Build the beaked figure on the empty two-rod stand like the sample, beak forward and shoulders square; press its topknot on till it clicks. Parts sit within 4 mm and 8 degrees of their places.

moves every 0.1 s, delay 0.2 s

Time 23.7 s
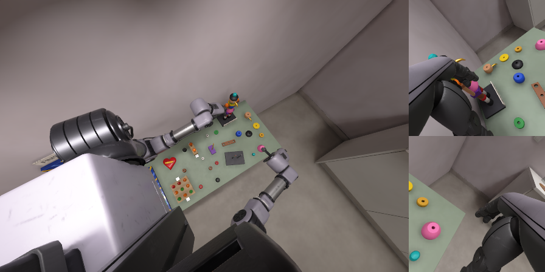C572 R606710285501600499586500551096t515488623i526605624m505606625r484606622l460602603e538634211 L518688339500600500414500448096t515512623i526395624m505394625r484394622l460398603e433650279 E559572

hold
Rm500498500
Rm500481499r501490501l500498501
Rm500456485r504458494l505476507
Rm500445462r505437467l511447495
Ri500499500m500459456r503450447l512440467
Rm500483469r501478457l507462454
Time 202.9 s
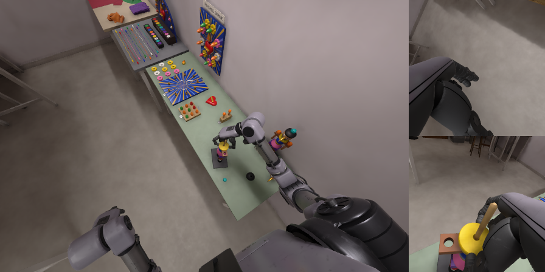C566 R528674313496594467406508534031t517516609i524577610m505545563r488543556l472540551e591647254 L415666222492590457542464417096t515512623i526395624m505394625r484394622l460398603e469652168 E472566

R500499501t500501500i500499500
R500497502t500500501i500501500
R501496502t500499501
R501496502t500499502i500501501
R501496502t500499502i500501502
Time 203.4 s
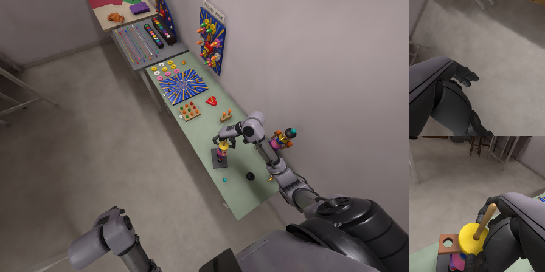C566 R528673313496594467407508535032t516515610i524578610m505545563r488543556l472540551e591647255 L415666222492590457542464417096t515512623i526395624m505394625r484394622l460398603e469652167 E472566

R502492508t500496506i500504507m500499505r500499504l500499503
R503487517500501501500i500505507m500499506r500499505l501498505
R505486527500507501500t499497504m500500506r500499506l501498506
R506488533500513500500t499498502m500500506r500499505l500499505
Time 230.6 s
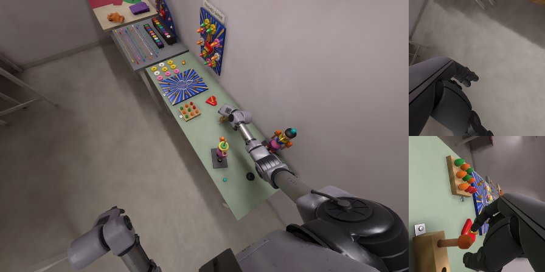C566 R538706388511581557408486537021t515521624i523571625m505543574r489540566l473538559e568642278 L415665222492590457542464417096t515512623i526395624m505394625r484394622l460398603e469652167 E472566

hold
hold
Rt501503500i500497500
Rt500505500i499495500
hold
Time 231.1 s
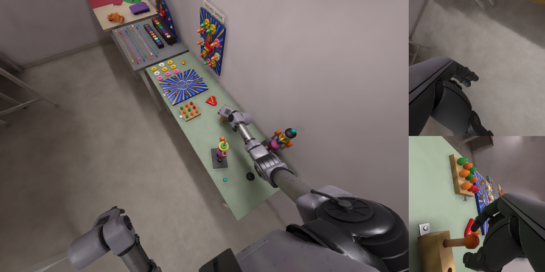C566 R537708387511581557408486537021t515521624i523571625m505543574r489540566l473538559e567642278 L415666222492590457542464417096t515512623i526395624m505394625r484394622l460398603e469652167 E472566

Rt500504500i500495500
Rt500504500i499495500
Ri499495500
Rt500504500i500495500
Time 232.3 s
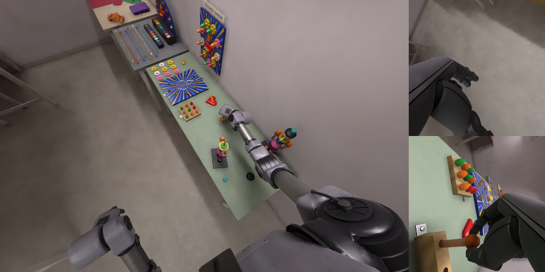C566 R538705387511581557408486537007t514530624i522561625m505543570r489540562l473538556e568642278 L415666222492590457542464417096t515512623i526395624m505394625r484394622l460398603e469652167 E472566

R500474500m500500497l500501498
R500475501
R500479501t505516495m500500497r500501498l500501498
R500486500
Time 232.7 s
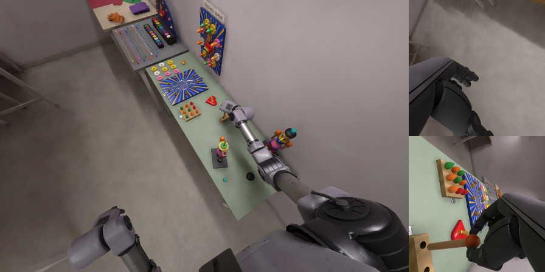C566 R538693387511581557408486538007t513530624i522561625m505543566r489540559l473538554e571643275 L415666222492590457542464417096t515512623i526395624m505394625r484394622l460398603e469652167 E472566

R500494500
Rm500501499r500501499l500501499
hold
hold
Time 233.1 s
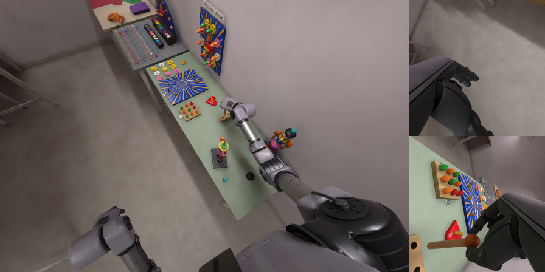C566 R538688388511581557408486538007t514530624i522561625m505544563r488541557l473539552e573643274 L415666222492590457542464417096t515512623i526395624m505394625r484394622l460398603e469652167 E472566

Rr500501499l500501499 B497501500
B488503500
B476506499
B464509499
B455511499
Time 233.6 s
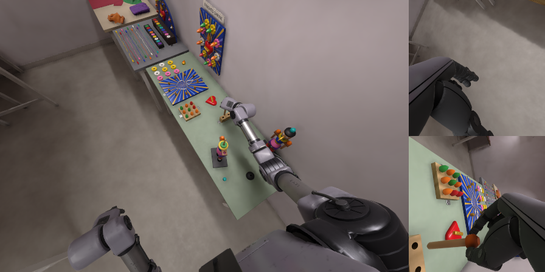C566 R533685387511581557408486538008t514530624i522561625m505544563r488543556l472540551e568640275 L411662222492590457542464417096t515512623i526395624m505394625r484394622l460398603e464649168 E472566

B447513499
B441514499
B439515499
B440515499
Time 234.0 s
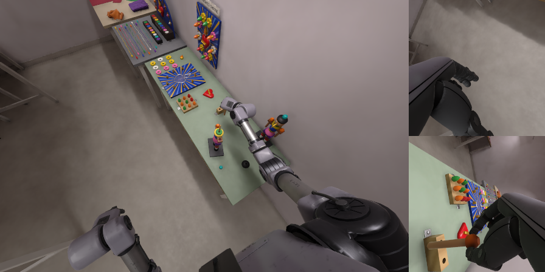C566 R538691385512581557409486538008t514530624i522561625m505544563r488543556l472540551e571646275 L414668221491590457542464417096t515512623i526395624m505394625r484394622l460398603e467655169 E472566

B442514499
B450513499
B457511499
B467508499
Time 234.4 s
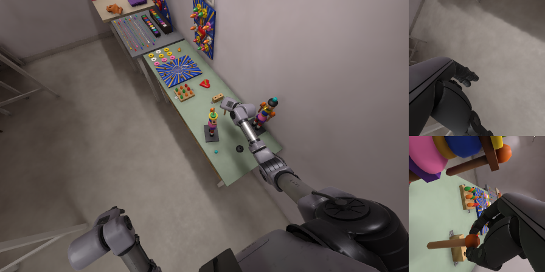C565 R535685385510581557408486536008t514530624i522561625m505544563r488543556l472540551e571640276 L416662218493590457544464418096t515512623i526395624m505394625r484394622l460398603e470649167 E472566

B479505499
hold
hold
hold
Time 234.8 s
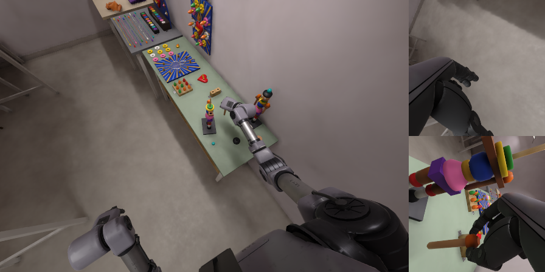C566 R535688387511581557408486538008t514530624i522561625m505544563r488543556l472540551e569643275 L412665222492590457542464417096t515512623i526395624m505394625r484394622l460398603e466652168 E472566

hold
hold
hold
hold
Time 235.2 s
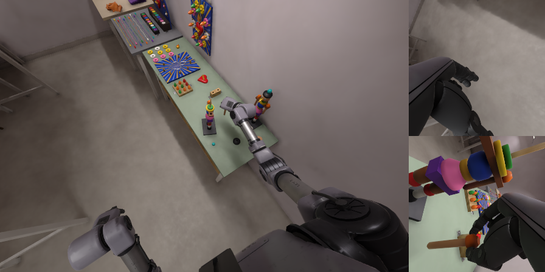C566 R535688388511581557408486538008t514530624i522561625m505544563r488543556l472540551e570643275 L412665222492590457542464417096t515512623i526395624m505394625r484394622l460398603e466652168 E472566

R500489499500498500500
R500476498500495500500
R500464497500493500500
R500455492500491500500
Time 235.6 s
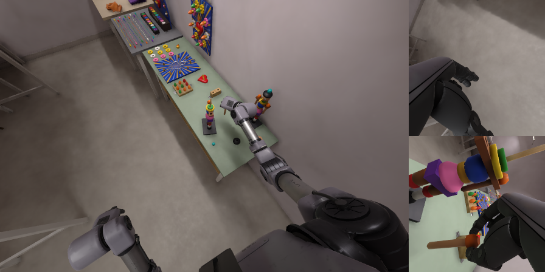C566 R534685387510581558408486536008t514530624i522561625m505544563r488543556l472540551e570643275 L412665222492590457542464417096t515512623i526395624m505394625r484394622l460398603e466652168 E472566

R499454482500490500500
R497455473500489500500
R493463464499489500500
R487471461499489500500
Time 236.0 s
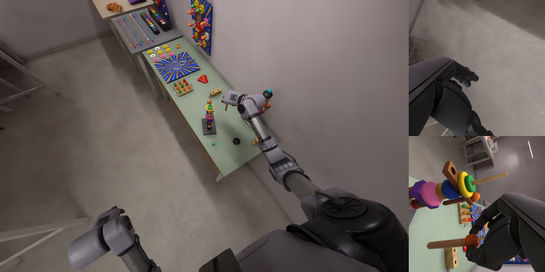C566 R534666382502581559404486523008t514530624i522561625m505544563r488543556l472540551e579642275 L412665222492590457542464417096t515512623i526395624m505394625r484394622l460398603e466652168 E472566

R476473466499489501500
R465474477499490501500
R458476488500490500500
R458481496500491500500
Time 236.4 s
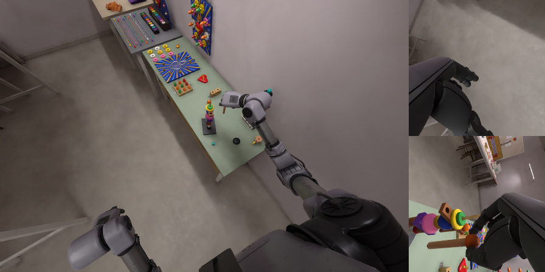C566 R526653367493581558401486507008t514530624i522561625m505544563r488543556l472540551e586642271 L412665222492590457542464417096t515512623i526395624m505394625r484394622l460398603e466652168 E472566

R468491500500493500500
R480500500499495500500
R491503499
R497501500500499501500t505517495m500501500
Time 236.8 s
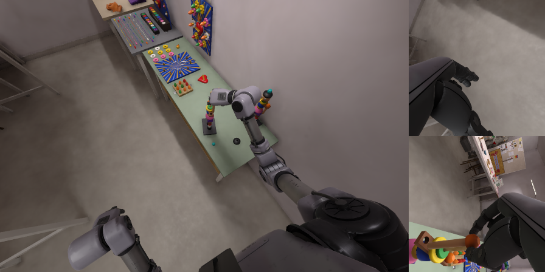C566 R510647365487581557401487495008t514530624i522561625m505544563r488543556l472540551e569644274 L412665222492590457542464417096t515512623i526395624m505394625r484394622l460398603e466652168 E472566

hold
hold
hold
hold
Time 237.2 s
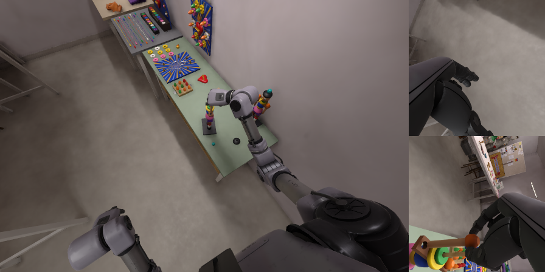C566 R508647365485581556401486494008t515530624i522561625m505545563r488543556l472540551e567644274 L412665222492590457542464417096t515512623i526395624m505394625r484394622l460398603e466652168 E472566

R500501500
R500504500
R500505500501500500500
R500505500
R500505500
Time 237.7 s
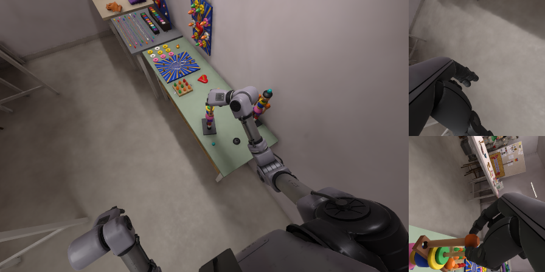C566 R508648365485581556401486494009t515530624i522561625m505545563r488543556l472540551e567644274 L412665222492590457542464417096t515512623i526395624m505394625r484394622l460398603e466652168 E472566

R500505500
R500504500
R500504500
R500504500
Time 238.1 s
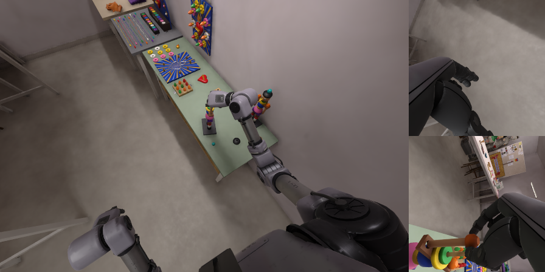C566 R508650365485581557401486494009t515530624i522561625m505545563r488543556l472540551e567644273 L412665222492590457542464417096t515512623i526395624m505394625r484394622l460398603e466652168 E472566

hold
hold
hold
R500510500
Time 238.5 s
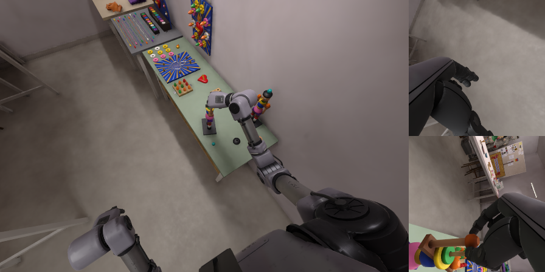C566 R508651365485581557401486494009t515530624i522561625m505545563r488543556l472540551e567645272 L412665222492590457542464417096t515512623i526395624m505394625r484394622l460398603e466652168 E472566

R500520500
R499529500
R499534500
R499531499t503517495
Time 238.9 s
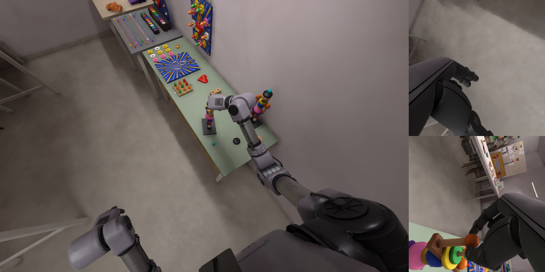C566 R508657365485581557401486493009t515530624i522561625m505545563r488543556l472540551e567645271 L412665222492590457542464417096t515512623i526395624m505394625r484394622l460398603e466652168 E472566

R500524499
R500513500
hold
hold
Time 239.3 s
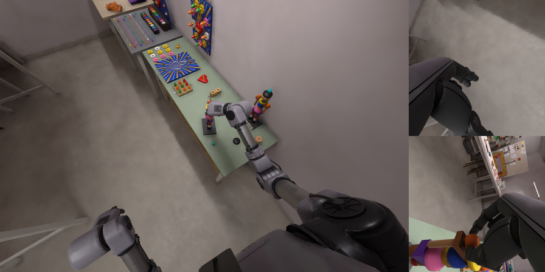C566 R508670365485581557401486494008t515530624i522561625m505545563r488543556l472540551e566647267 L412665222492590457542464417096t515512623i526395624m505394625r484394622l460398603e466652168 E472566

hold
R500501500t501509498i499492498
Rt501500500i500499500
R500501500t500499500i500501500
hold
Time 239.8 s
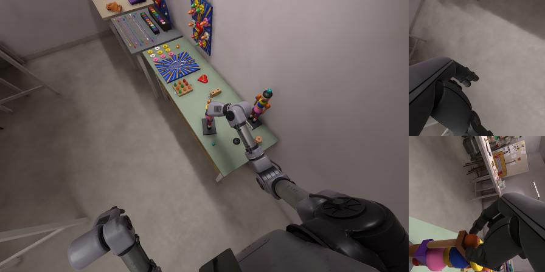C566 R508670365485581557401486493009t515530624i522562626m505545563r488543556l472540551e566647267 L412665222492590457542464417096t515512623i526395624m505394625r484394622l460398603e466652168 E472566

Rt500499500i500501500
R500499499
R502492493t500495500i500505500m500500501
R506485486499502500500t500492500i501509500m500499505r500498505l500499504
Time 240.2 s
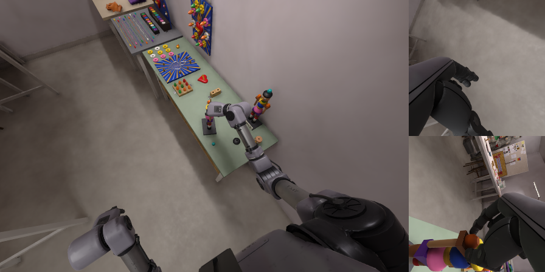C566 R508670365485581557401486493012t515528624i522564626m505545563r488543556l472540551e566647267 L412665222492590457542464417096t515512623i526395624m505394625r484394622l460398603e466652168 E472566

R518484483496506499500t500490500i501511500m500498507r500497506
R530487484492509498500t500489500i501512500m500498508r500498508l500499504
R541493488490512498500t500489500i501511500m500500506l500499504
R548499491489514499500t500489500i501510500r500500504l500499504
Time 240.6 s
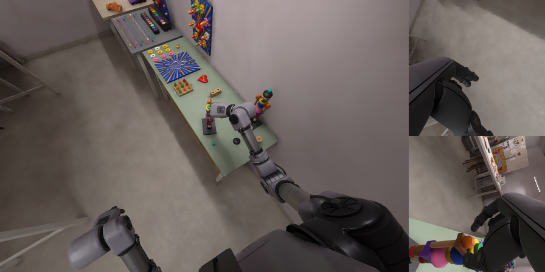C566 R514665358489583554401487500025t515519624i523574626m505544569r489540561l472539554e571648264 L412665222492590457542464417096t515512623i526395624m505394625r484394622l460398603e466652168 E472566

R549507493488515500500t500493500l500499504
R549514494488515500500m500500501l500499502
R546519494488514501500
R546524494488515502500
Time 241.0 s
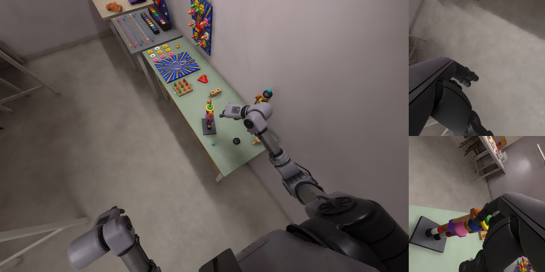C566 R535666354500592540403490523042t515507624i524585626m505544573r489540566l473538559e592643262 L412665222492590457542464417096t515512623i526395624m505394625r484394622l460398603e466652167 E472566

R544527495489515503500
R544530495489515503500
R543531495489515503500
R542531496489514504500
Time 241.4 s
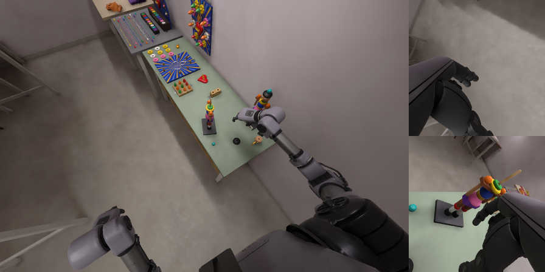C566 R555677351504597523411493546043t515507624i524585626m505544574r489540566l473538559e611633259 L412665222492590457542464417096t515512623i526395624m505394625r484394622l460398603e466652167 E472566

R542533495489514505500
R542534495490515506500
R541534495491515506500
R541536495490515506500
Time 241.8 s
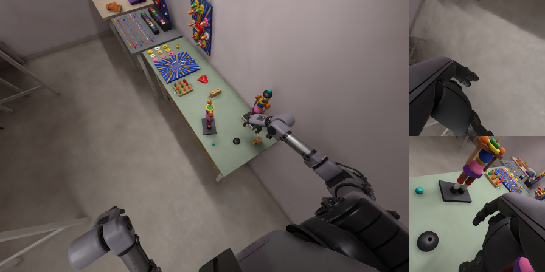C566 R573691348500600505424497565043t515507624i524585626m505544574r489540566l473538559e621625258 L412665222492590457542464417096t515512623i526395624m505394625r484394622l460398603e466652167 E472566

R538536496491514507500
R534534496492514507500
R527530497494512506500
R518523498496508504500
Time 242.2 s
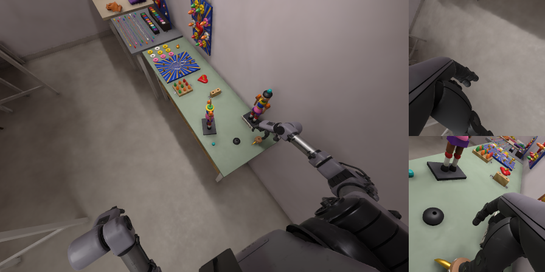C566 R590707346489599492440500580043t515507624i524585626m505544574r489540566l473538559e623623258 L412665222492590457542464417096t515512623i526395624m505394625r484394622l460398603e466652168 E472566

R508512499498504502500
hold
hold
hold
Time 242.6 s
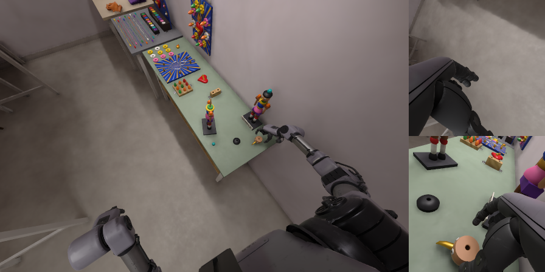C566 R597715344482598488449501586043t515507624i524585626m505544574r489540566l473538559e619626261 L412665222492590457542464417096t515512623i526395624m505394625r484394622l460398603e466652168 E472566

hold
hold
R500507501
R501514501
R500517501
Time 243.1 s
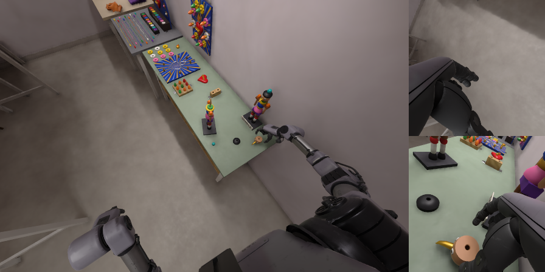C566 R596715345483598488449501586043t515507624i524585626m505544574r489540566l473538559e619626260 L412665222492590457542464417096t515512623i526395624m505394625r484394622l460398603e466652168 E472566

R501518501
R500517500
R499515500
R500509500
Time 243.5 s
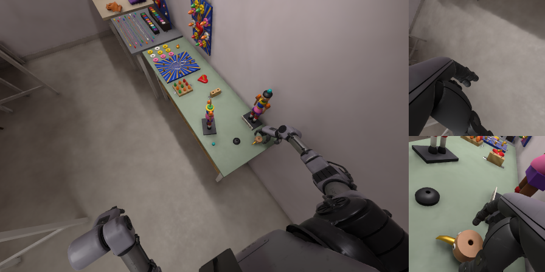C566 R597722345483598488449501586043t515507624i524585626m505544574r489540566l473538559e613630263 L412665222492590457542464417096t515512623i526395624m505394625r484394622l460398603e466652168 E472566

hold
hold
hold
Rt500502500i500499500
